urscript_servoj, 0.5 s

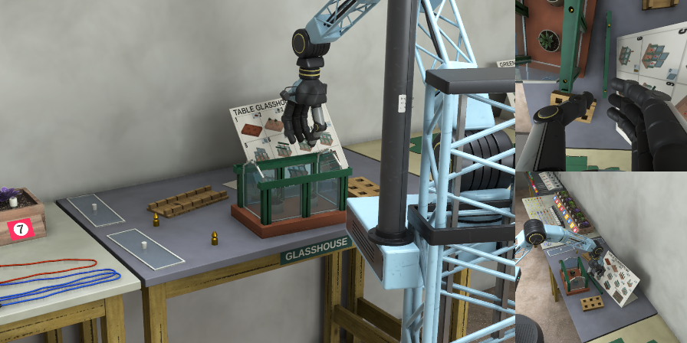R joints -4 36 17 91 -11 52 -4, 765 205 182, 4 3 -100, 88 48 5, 25, tips 0 -25 176, 30 23 178, 0 23 178, -30 23 178. Torso joints 471. Base. Camera -1418 648 792, 94 -13 -31, -14 -99 -1
servoj([-0.0723, 0.6287, 0.2926, 1.5882, -0.1969, 0.9047, -0.0714])
rq_move(213)
set_thumb([0.000, -0.025, 0.176])
set_index([0.030, 0.023, 0.178])
set_middle([0.000, 0.023, 0.178])
set_ring([-0.030, 0.023, 0.178])
set_torso([0.471])
set_base([0.000, 0.000, 0.0000])

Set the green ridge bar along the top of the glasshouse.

servoj([-0.0654, 0.6822, 0.2841, 1.5761, -0.2129, 0.8367, -0.0928])
set_index([0.030, 0.022, 0.178])
set_ring([-0.030, 0.022, 0.178])
